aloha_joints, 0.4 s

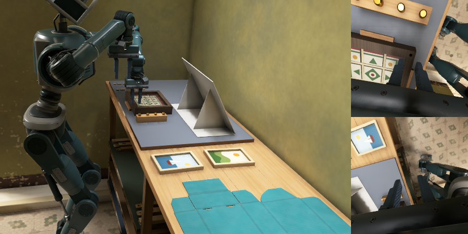R joints 140 75 -100 121 -56 115 -45, 290 -318 1187, -1 1 -100, -99 -14 0, 35. L joints 101 23 -107 114 -86 75 10, 364 44 948, 1 0 -100, -98 -18 -1, 25. Torso joints 408. Base. Camera 277 -1673 1590, 16 91 -38, 99 -13 8
[1.764, 0.403, -1.861, 1.995, -1.501, 1.305, 0.172, 0.22, 2.444, 1.305, -1.740, 2.117, -0.984, 2.008, -0.787, 0.31, 0.408, 0.000, 0.000, 0.000]

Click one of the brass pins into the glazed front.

[1.732, 0.147, -1.798, 1.741, -1.443, 1.343, 0.175, 0.22, 2.444, 1.305, -1.740, 2.117, -0.984, 2.008, -0.787, 0.31, 0.408, 0.000, 0.000, 0.000]
